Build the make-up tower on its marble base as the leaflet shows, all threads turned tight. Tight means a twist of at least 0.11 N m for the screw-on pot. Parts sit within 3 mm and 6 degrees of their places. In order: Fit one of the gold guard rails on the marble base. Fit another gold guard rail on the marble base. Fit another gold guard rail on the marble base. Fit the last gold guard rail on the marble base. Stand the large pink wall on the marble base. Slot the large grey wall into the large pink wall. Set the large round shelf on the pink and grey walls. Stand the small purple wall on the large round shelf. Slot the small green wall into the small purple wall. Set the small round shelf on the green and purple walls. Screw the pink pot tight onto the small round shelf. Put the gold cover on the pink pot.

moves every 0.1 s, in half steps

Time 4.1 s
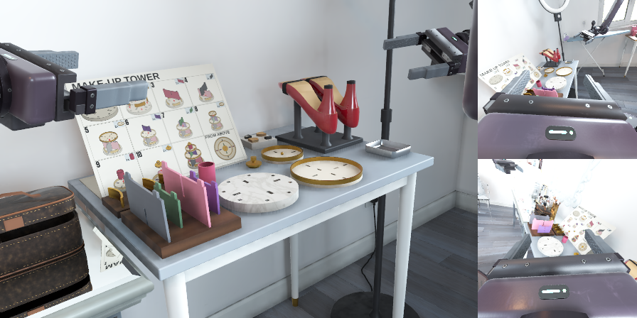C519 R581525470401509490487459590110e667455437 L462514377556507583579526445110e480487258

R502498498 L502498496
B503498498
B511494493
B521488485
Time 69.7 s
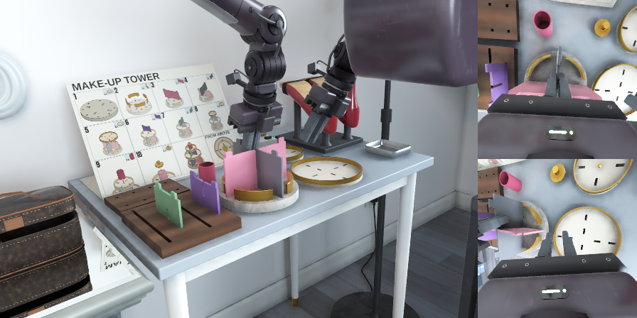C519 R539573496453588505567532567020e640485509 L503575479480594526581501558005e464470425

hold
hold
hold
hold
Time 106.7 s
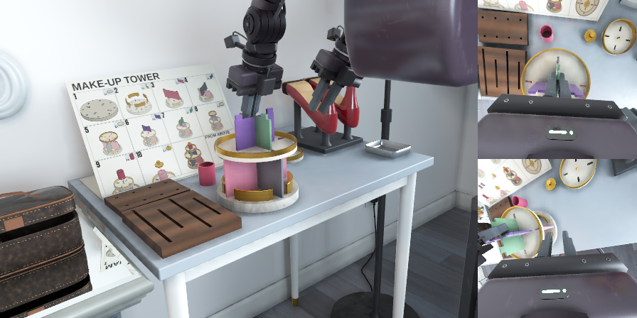C519 R543553488457588520586533540021e634467510 L503556478481595526581500559005e467451421

hold
hold
L500500498500500500524
hold
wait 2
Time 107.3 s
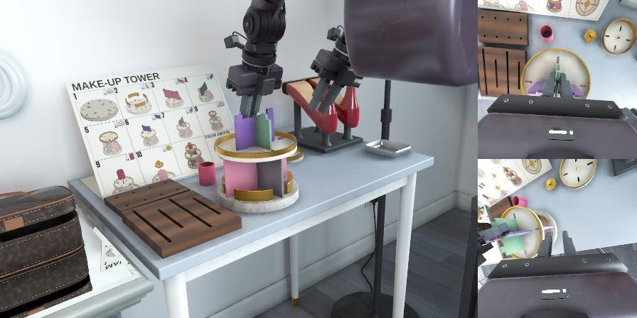C519 R543553488457588520586533540021e634467510 L503556478481595526581500559017e467451421

hold
hold
R496504504500496498500 L500488498
R486516523500488496500 L502464498
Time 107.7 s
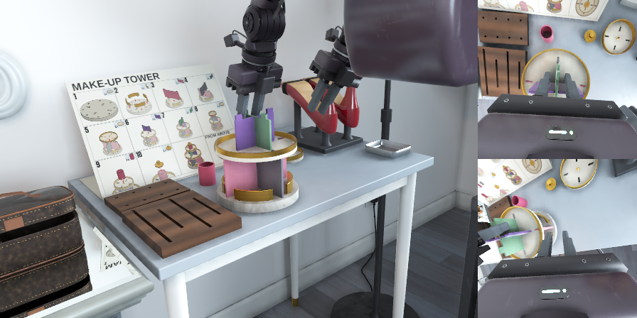C519 R542554490458589519585532542021e633467510 L503554478481595526581500559029e467451421

R476530544503476492500 L502434498
R467544563507458485500 L500406498
R460552573512442481500 L493396489e498450452
R455554577514432481500 L472410472500502500500e486460431
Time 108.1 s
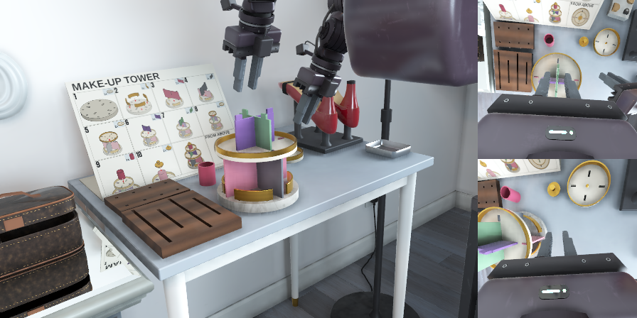C519 R535565504463592511568519571021e628470511 L502534477481595526581500558029e467442413

R455552577518432481500e427500504 L450442452
R460552573519438486500e422500499 L431494436500504500500
R462548565517448489500e432512498 L422536427500504502500
R471542554513462493500e448522498 L422552425502504502500
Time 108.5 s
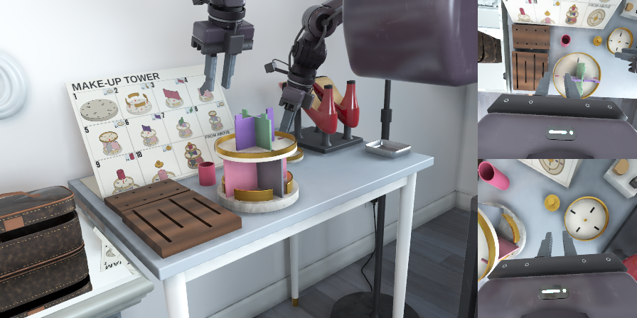C519 R526576520469595507533504594021e613471511 L487535463481594527583500556029e458444393

R481534539508476497500e460520497 L426554428502506500500
R492528519506488499500e470514496 L428554428500506500500
R497516508504496500500e484510499 L428550430500504502500e482598382
R502508502 L430548430500504502500e498602385
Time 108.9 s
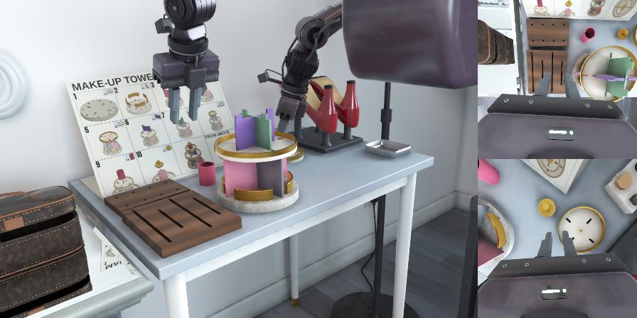C519 R524582524470595508525500597021e607474511 L470547448482594529585500553029e451462367

R502500500 L435544436e513586393
L446538447500502502500
L459528460
L472518474
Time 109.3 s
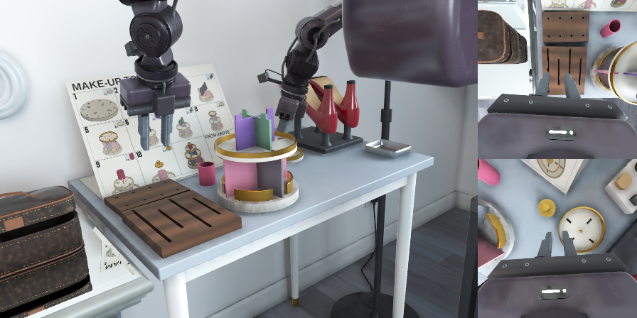C519 R524582524470595508525500597021e607474511 L459555437482594529586501552029e456478347

L485510483
L495504492
L500500498502500500500
hold
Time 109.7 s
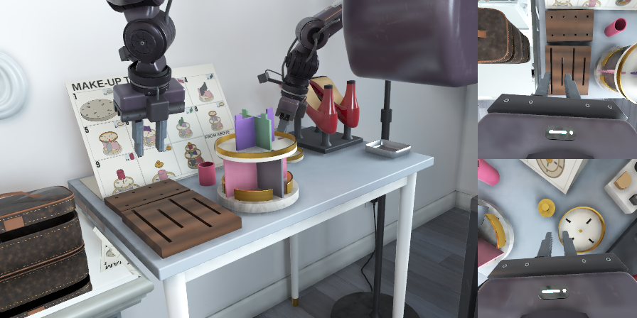C519 R524582524470595508525500597021e607474511 L457556436482594529586500551029e457480344

hold
hold
hold
L504496502
L506496502
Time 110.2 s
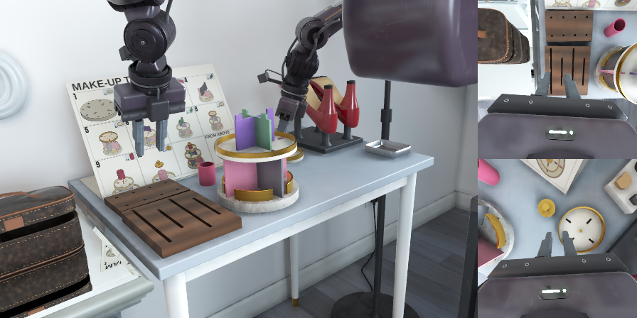C519 R524582524470595508525500597021e607474511 L458556436482594530586500551029e457480344

hold
hold
hold
R504520502 L502498498
R506540502498498500500
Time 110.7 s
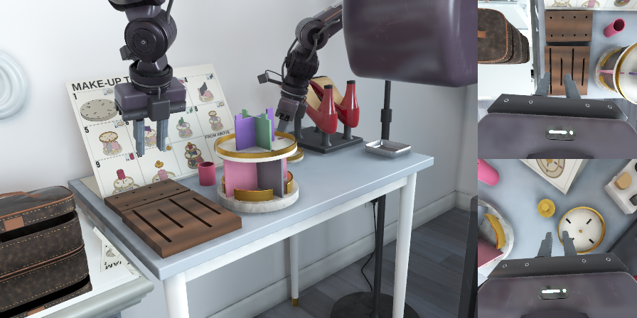C519 R524584525470595508525500597021e607475511 L458556436482594530586500551029e457480344

R506544502
R504538500
R502530498
R502522498
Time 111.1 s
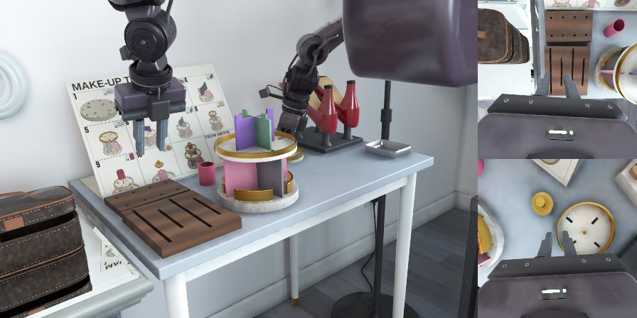C519 R524593525470595507524501597021e605481510 L458556436482594529586500551029e457480344

R504512500
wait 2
R502498498
R502498498500500500479
hold
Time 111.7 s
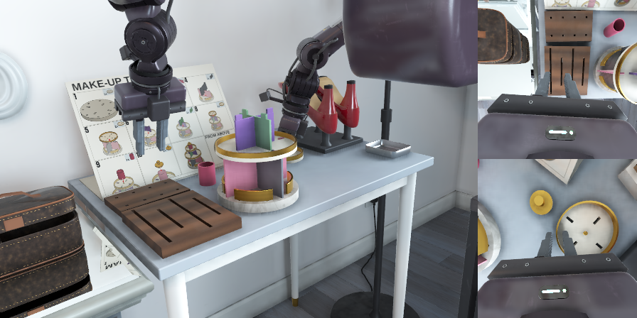C519 R524594525470595507524501597021e605482510 L458556436482594530586500551029e457480344

hold
hold
hold
hold
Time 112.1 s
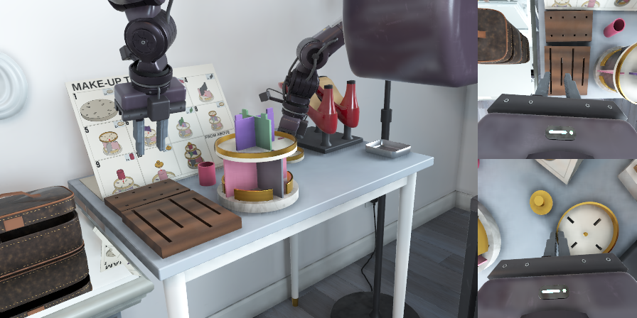C519 R524594525470595507524501597004e605482510 L458556436482594530586500551029e457480344

R502492498
R502468498
R500438496
R499410488
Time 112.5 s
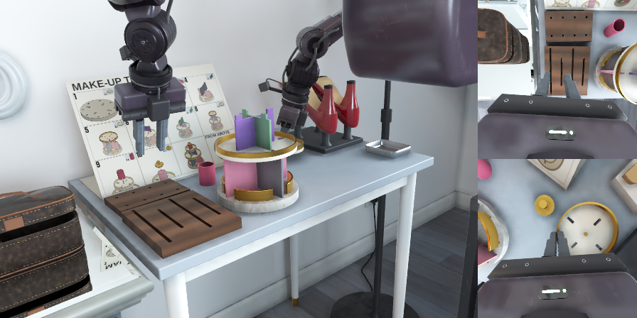C519 R524585524470595507524501597004e606478511 L458556436482594529586500551029e457480344

R496390476
R491386461500498500500e510432495
R484392447500496500500
R480402432500496500500
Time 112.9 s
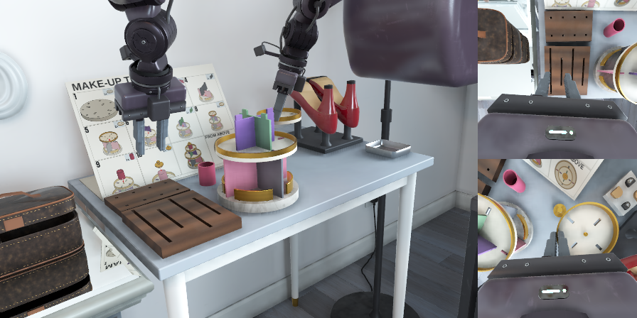C519 R521561515470595507523501597004e610464510 L458556436482594530586500551029e457480344

R477414420500496500500
R473426409500496500500
R470436401500494500500
R468444397502494500500
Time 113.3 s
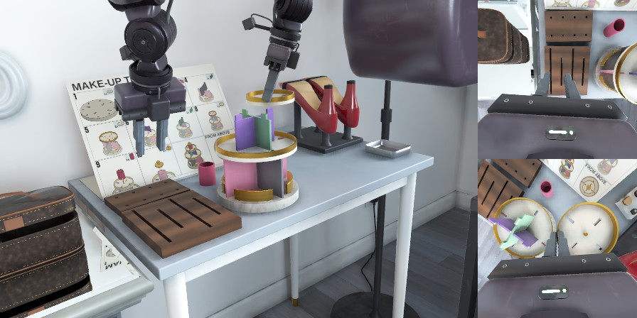C519 R514546495470595506519500598004e605456507 L458556436482594530586500551029e457480344

R469450395502496500500
R471458395500496500500e444474473
R472468401e442476469
R475486418500498502500
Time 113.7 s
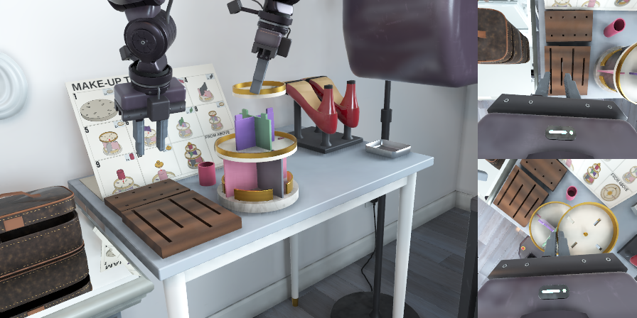C519 R507538472469595505517500599004e594450501 L458556436482594529586500551029e457480344

R481502434
R491516463500498500500
R499520488
R502514498
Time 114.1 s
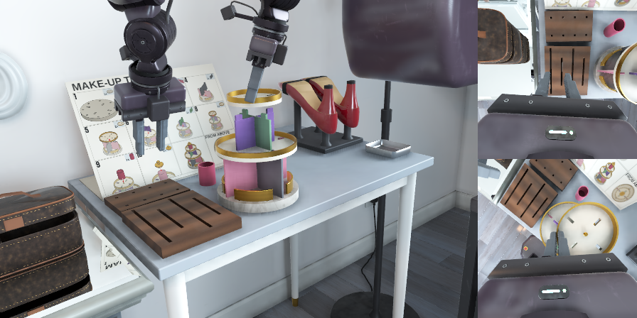C519 R505542466469595505516500599004e587451499 L458556436482594530586500551029e457480344

hold
hold
hold
hold
hold
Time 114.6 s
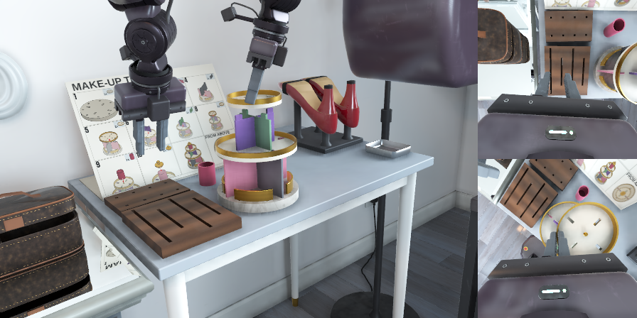C519 R505542466469595505516500599004e587452499 L458556436482594530586500551029e457480344

hold
hold
R504500478500498500500
R503504460500494500500
R503506462
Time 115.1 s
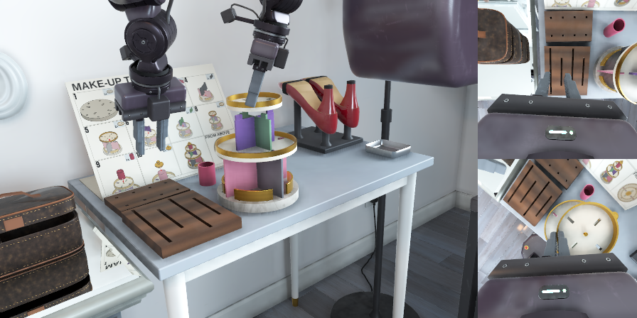C519 R505543461469595504513500599004e585452498 L458556436482594530586500551029e457480344

R504506476500498500500
R503508490
R502508498
R504510500
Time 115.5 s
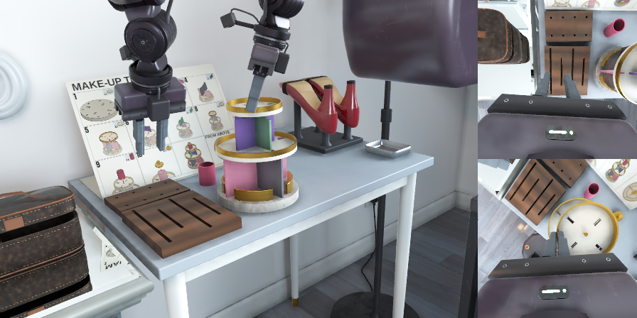C519 R505545458469595503513501599004e583453497 L458556436482594530586500551029e457480344

R504514500
R502514500
R502512500
hold
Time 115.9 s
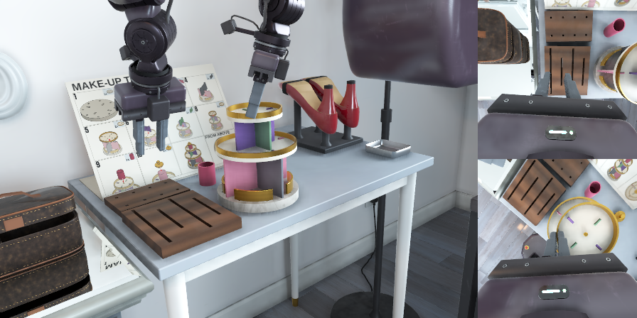C519 R505548459469595504513500599004e582455497 L458556436482594530586500551029e457480344

hold
R504502498500498500516 L502498500500500500528
hold
R504502500500500500500
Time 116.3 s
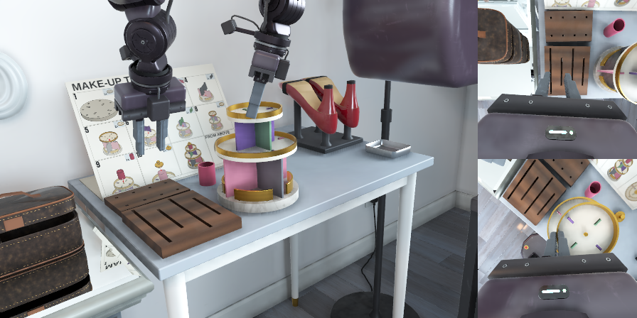C519 R505548458469595503512500599004e582455497 L458556436482594530586500551029e457479344

hold
hold
R502500498
hold
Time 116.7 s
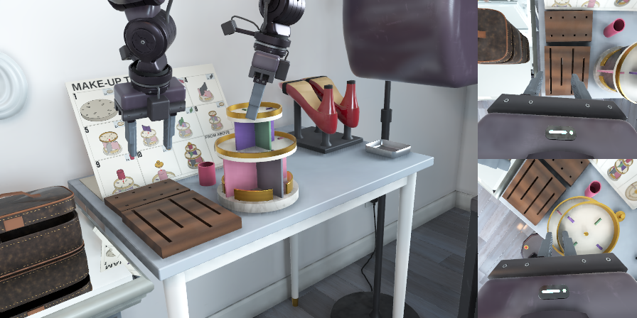C519 R505548459470595504513500599020e582455497 L458556436482594530586500551057e457480344

hold
R502496500 L504498502500498500500
R504470500 L508502521498482500500
R512446505500502500500 L514508543496462498500
R544450528500512500500 L519510558494442496500
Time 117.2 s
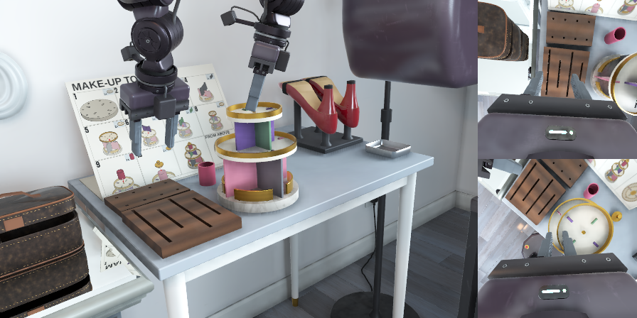C519 R506542459470595504513500599020e584452497 L459557441479594526578500563057e452474355

R576470549500524502500e572478528 L521510562493426493500
R595500560500536502500 L523508560495420492500
R599526560500544502500 L522508554497420492500
R599540560502552500500 L520510548499418490500
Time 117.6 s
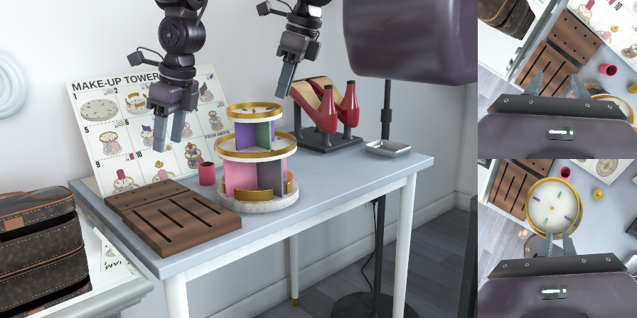C519 R525542472470595511538501593020e601451504 L463559454475597508531500595057e450465388

R597542560502556500500 L518508546499418490500e522488598
R597540562502558502500 L518508546501420490500e525486584
R601540563502558502500 L520506548503420490500e528488575
R599540560502552500500 L522508548505420490500e525498562
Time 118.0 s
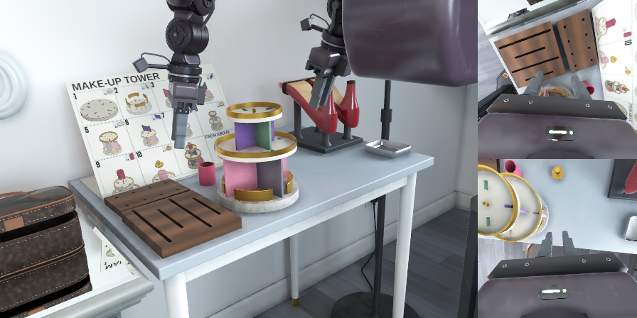C519 R546551485477594524573501568020e616456509 L467562465483598494470500595057e455463406

R592538556502544500500 L520508548507420493500e527498558
R575536544502534500500 L520510548507420493500e524506550
R557534533502524500500 L520510552509420493500
R537530519500514500500 L520514554509420493500
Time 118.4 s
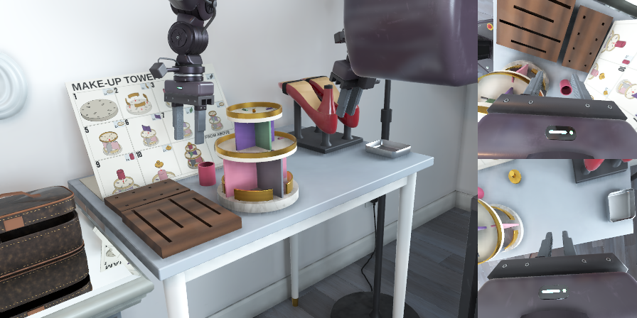C519 R562559496484594530589501546020e630461510 L471564476493599492421500561057e459464416

R519524510500506498500 L517516556510420495500
R506512502 L517518558510422497500
L517522560510428499500
R500498498 L518530554508440501500e527530540
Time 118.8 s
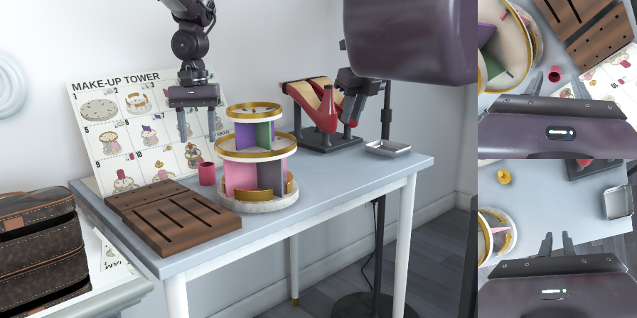C519 R565563497485594531590500544020e631464510 L475568490500600497400500507057e463473424

Re498496500 L514532543506454500500
L510530527504474500500
L503524508
L500514500
